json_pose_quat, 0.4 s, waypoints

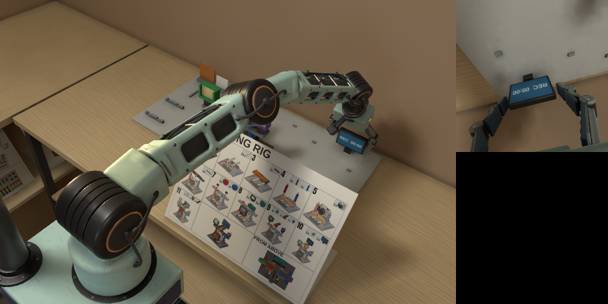R 846 -131 67, 47 0 -88, 0 100 0, 106. Base. Camera -197 -388 912, 60 41 -69, 61 -79 5
{"arm": {"position": [0.846, -0.131, 0.067], "rotation": [0.241, -0.001, 0.971, -0.002], "gripper": 0.106}, "base": [0.000, 0.000, 0.000]}

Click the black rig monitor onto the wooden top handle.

{"arm": {"position": [0.846, -0.131, 0.065], "rotation": [0.243, -0.003, 0.970, -0.002]}}
